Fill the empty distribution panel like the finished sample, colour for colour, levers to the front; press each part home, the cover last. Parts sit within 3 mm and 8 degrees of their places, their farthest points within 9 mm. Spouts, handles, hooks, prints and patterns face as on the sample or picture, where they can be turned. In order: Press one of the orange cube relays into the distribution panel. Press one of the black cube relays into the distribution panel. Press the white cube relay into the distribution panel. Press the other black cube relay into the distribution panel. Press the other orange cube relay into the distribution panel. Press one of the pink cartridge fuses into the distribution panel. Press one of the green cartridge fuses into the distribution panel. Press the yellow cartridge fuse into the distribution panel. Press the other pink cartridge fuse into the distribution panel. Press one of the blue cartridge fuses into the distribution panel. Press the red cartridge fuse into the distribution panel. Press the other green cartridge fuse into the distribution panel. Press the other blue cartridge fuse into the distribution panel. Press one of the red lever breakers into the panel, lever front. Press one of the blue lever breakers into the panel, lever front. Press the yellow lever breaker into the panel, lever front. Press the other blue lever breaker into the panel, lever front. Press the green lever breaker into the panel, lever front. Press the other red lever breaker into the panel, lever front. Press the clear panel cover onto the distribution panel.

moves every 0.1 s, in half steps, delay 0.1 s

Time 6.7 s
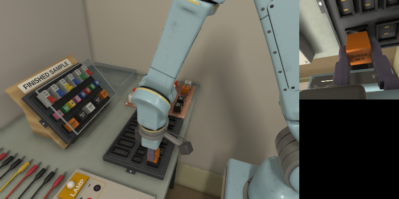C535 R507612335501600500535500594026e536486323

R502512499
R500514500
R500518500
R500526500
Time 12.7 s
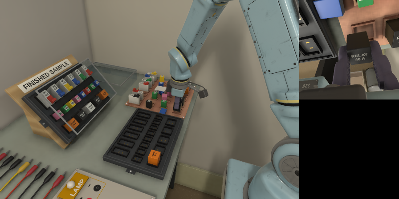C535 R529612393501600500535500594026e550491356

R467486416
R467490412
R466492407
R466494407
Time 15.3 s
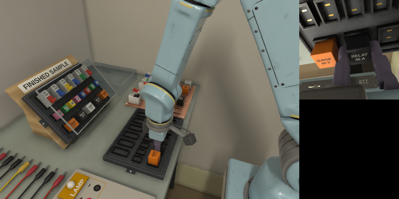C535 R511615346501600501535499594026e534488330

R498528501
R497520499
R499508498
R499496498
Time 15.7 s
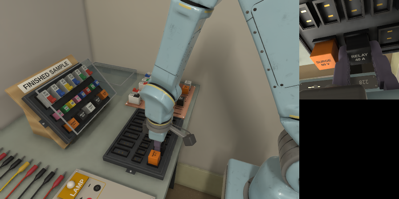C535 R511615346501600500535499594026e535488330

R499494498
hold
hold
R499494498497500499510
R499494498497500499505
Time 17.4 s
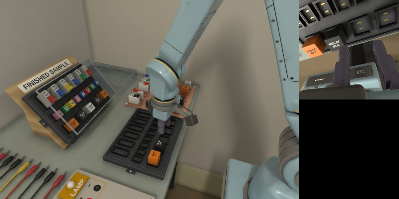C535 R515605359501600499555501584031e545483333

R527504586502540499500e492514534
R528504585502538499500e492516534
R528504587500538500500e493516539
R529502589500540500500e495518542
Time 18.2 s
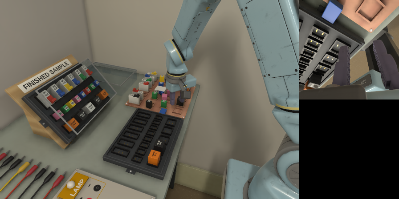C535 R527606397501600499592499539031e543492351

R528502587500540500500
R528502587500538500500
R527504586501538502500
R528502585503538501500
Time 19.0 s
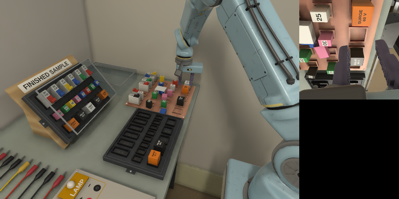C535 R539607434501600499598499481037e541507371

R517510554500524500500
R511512534500516500500
R507510517
R502504506501502502500
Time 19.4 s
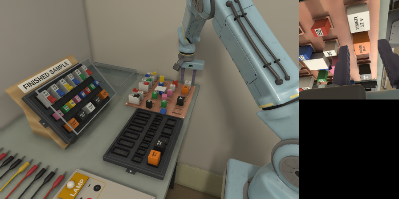C535 R542610445501600499594499466037e542513377

hold
hold
hold
R506520513501502497500
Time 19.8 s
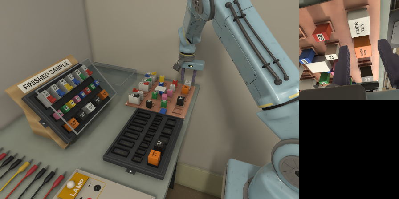C535 R542610445500600499594500465037e542513377

R513540523501502497496
R515544522
R512536511
R505520504
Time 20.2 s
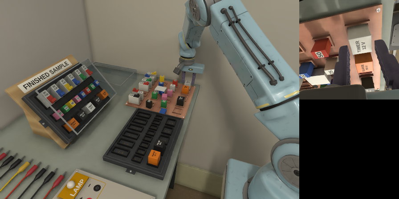C535 R545617449501600499593499464033e542519383

hold
hold
R500500500500500500485
hold
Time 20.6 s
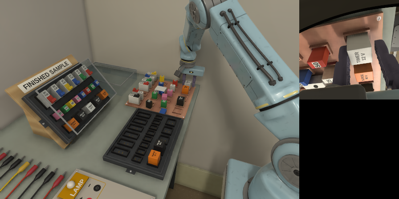C535 R545619449501600499593499465033e542520383

hold
hold
hold
hold
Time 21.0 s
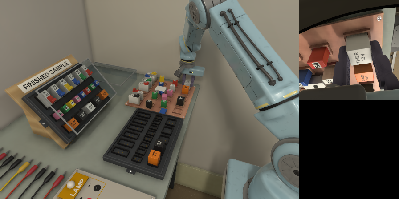C535 R545619449501600499593499465026e542520383

R500498500
R500486500
R499468498
R499444496
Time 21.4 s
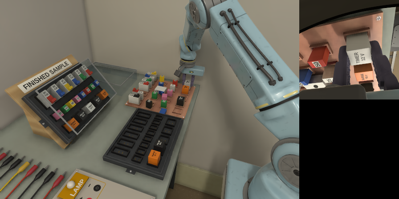C535 R545617449501600499593499465026e542518382

R498430489
R487436463
R474454433
R465480410
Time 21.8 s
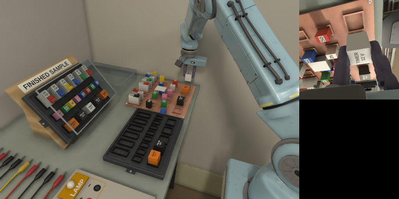C535 R543604443501600500594499465026e542508372

R462496398
R463506395
R461508393
R461508393
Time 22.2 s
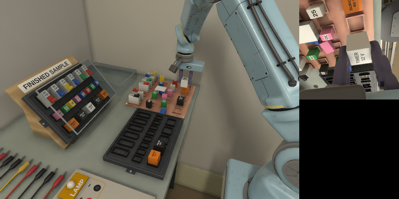C535 R535603421501600500594499465026e538498357

R460508394
R461508393
R460508392
R461508396
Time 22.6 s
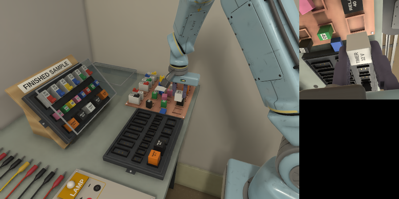C535 R527605398501600500593499465026e536492343

R460508394
R463508395e488486436
R462510398e486488437
R467514412e488494450
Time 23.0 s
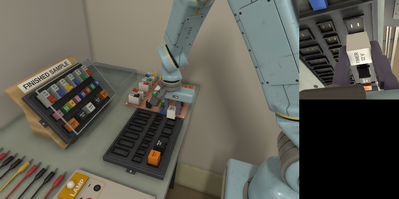C535 R518606375501600500593499465026e533488329

R474516426e489498462
R482518452498498501500
R489520473
R495514489
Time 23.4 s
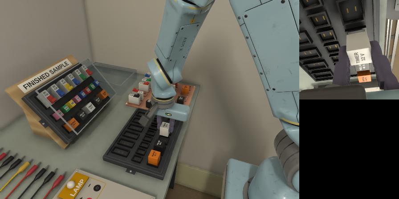C535 R513610361501600500594499465026e531489324

hold
hold
hold
R501502502502500499500
R501508504
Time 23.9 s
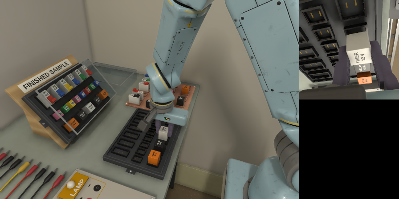C535 R513611361501600500594499465026e530489324

R499512503502500499500
R499512503
R500514500
R500518500
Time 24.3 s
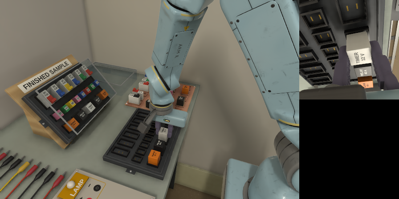C535 R513614361502600501594499465026e528491326

R500524500
R500534500
R500540500
R499534503
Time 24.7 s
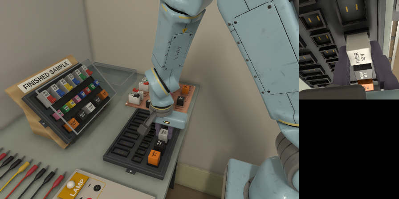C535 R513616361502600500594498465027e527492327

R499526503
R498520501
R498508501
R499496503
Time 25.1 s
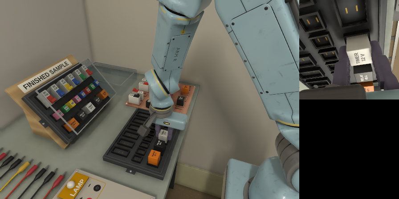C535 R513616361502600500594498465026e527492327

R499494503
hold
hold
R499492503500500500510
R499492503500500500505
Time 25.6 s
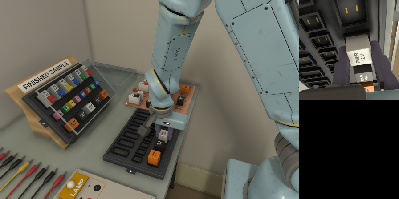C535 R513616361502600500594498465026e527491327

R500496500
hold
R497498499
R498490501
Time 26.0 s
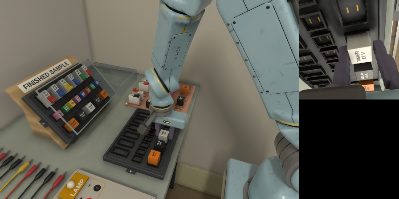C535 R513615361502600500594498465031e527491326

R498478501
R498464501
R506460513500488500500
R522468536500466500500
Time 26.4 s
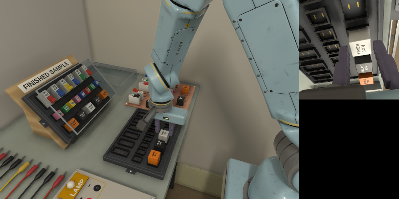C535 R512609361502600500594498466031e532488323

R532482558500446500500
R539494568501434502500
R542500576501430502500
R544504579500428500500
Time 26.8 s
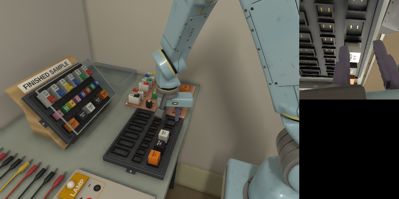C535 R519606374501600501600499507031e539486334

R543506577500426500503
R543504575500426500500
R545504573500426500500
R543506575500428500500
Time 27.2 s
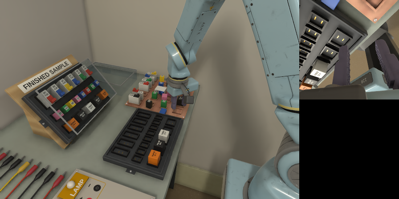C535 R529606391500600500581500559034e547488349

R540506570500434500503
R534506561500442500500
R526508545500454500500
R517512529500468500500
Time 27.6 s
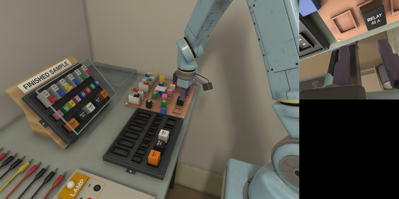C535 R537608405500600499545501589037e554492359

R510510518500482500500
R503504508
hold
hold
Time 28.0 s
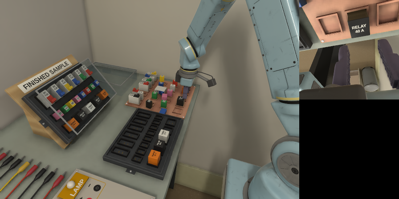C535 R539609408500600499534501594037e555493362

R489522505502502499500
R478540510502502499496
R479546512
R490536510
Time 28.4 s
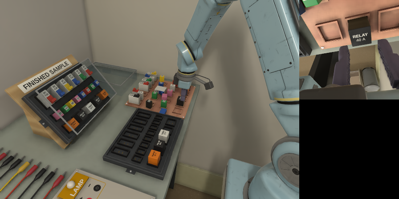C535 R536615409501600500535500594036e551497366

R496522505
hold
hold
R500498500500500500485
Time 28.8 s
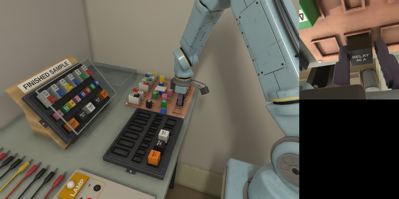C535 R535619410501600500535500594033e550499368

hold
R500500500
hold
hold
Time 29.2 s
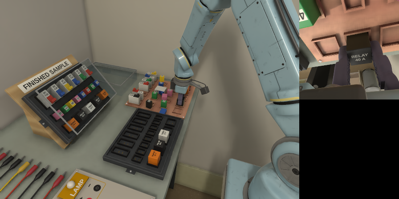C535 R535619410501600500535500594026e550499368

hold
R500498500500500500490
R500486500
R499472496
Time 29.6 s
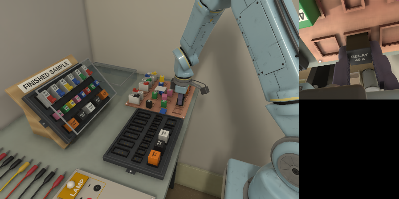C535 R535618410501600500535500594026e551499367

R492466474
R480468449
R471476428
R468484418
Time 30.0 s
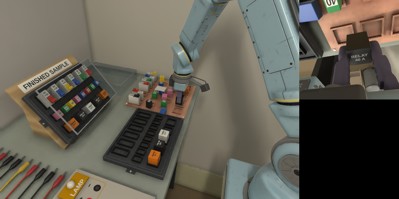C535 R531611400501600500535500594026e550492358

R467490412
R467492409
R465492410
R466494414
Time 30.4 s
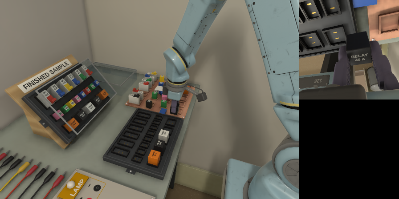C535 R524609381501600500535499593026e547487346

R471500425
R477504441498498501500
R485510460
R493514478
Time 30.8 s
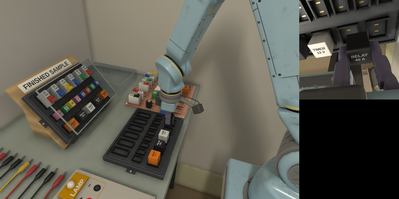C535 R519610368500600500535500594026e544486340

R497512492
hold
hold
hold
R500504500
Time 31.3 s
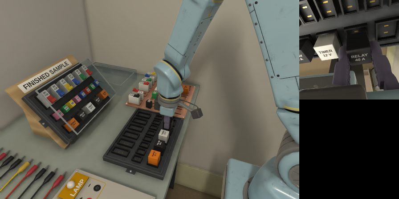C535 R519611367500600500535500594026e543487340

R500508500499502498500
R500512500
R500514500
R500516500
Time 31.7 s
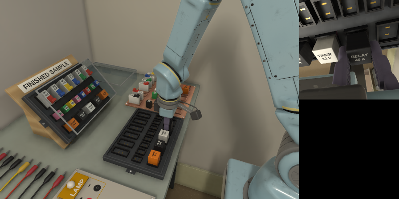C535 R519614367501600499535501594026e541488342

R500518500
R500524500
R500532500
R500536500
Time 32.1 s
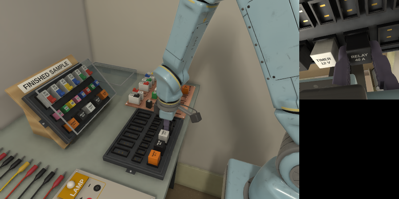C535 R519616367501600500536499593026e539489343

R500532500
R500528500
R500522500
R500510500
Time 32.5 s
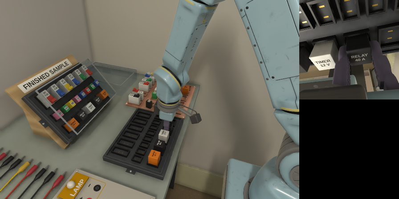C535 R519616367501600500536500593026e539489343

R500498500
R500494500
hold
hold
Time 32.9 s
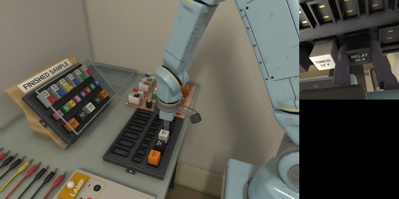C535 R519616367501600499536500593026e540489343

R500494500498498501510
R500494500500498500505
R500496500499500498500
hold
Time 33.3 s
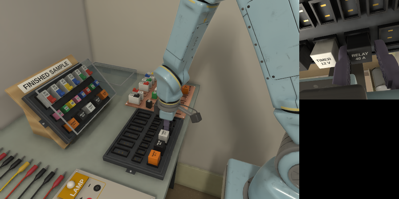C535 R518615367501600499535501594031e540489343

hold
R501494497
R501484497
R499468498
